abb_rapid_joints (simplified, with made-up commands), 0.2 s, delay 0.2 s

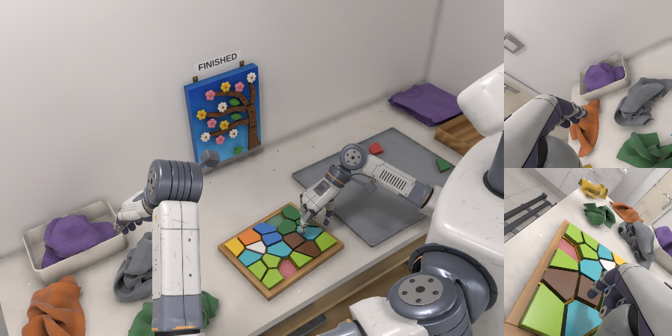R joints 9 21 -7 105 58 -84 -51, 475 -163 52, 4 12 -99, 37 92 12, 44, tips 16 6 124, 15 86 125, 6 44 73, -10 42 63, -22 40 57. L joints 66 53 -40 110 59 -97 40, 564 284 358, 0 0 -100, -100 0 0, 96, tips 15 12 123, 21 -106 124, 4 -106 125, -12 -107 122, -28 -104 102. Torso joints 748. Base. Camera 13 650 1028, 49 -59 -63, -79 -61 -5
T_ROB_R: MoveAbsJ [9.1,20.7,-6.5,104.9,58.5,-83.7,-51.2], v10, fine, tool0;
T_ROB_R: g_MoveTo 43.9;
T_ROB_R: Set_thumb [15.5,6.2,124.4];
T_ROB_R: Set_index [14.7,86.4,125.3];
T_ROB_R: Set_middle [6.4,43.8,72.6];
T_ROB_R: Set_ring [-10.0,41.5,63.2];
T_ROB_R: Set_little [-22.1,40.2,56.7];
T_ROB_L: MoveAbsJ [66.4,53.3,-39.7,110.3,59.0,-96.7,39.8], v10, fine, tool0;
T_ROB_L: g_MoveTo 96.0;
T_ROB_L: Set_thumb [15.1,12.0,123.1];
T_ROB_L: Set_index [21.1,-105.7,124.2];
T_ROB_L: Set_middle [4.0,-106.2,125.3];
T_ROB_L: Set_ring [-12.5,-106.9,121.5];
T_ROB_L: Set_little [-28.1,-104.4,102.2];
Set_torso [748.4];
Set_base [0.0,0.0,0.0];

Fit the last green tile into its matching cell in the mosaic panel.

T_ROB_R: MoveAbsJ [2.7,27.0,4.1,110.1,64.2,-86.8,-51.4], v300, fine, tool0;
T_ROB_R: g_MoveTo 34.0;
T_ROB_R: Set_thumb [15.3,13.2,124.4];
T_ROB_R: Set_index [15.2,78.7,125.3];
T_ROB_R: Set_middle [6.3,43.9,73.9];
T_ROB_R: Set_ring [-10.0,40.4,65.3];
T_ROB_R: Set_little [-21.4,39.4,58.7];
T_ROB_L: MoveAbsJ [66.5,53.3,-39.7,110.1,59.1,-96.8,39.7], v10, fine, tool0;
Set_torso [747.2];
Set_base [0.0,-0.1,0.0];
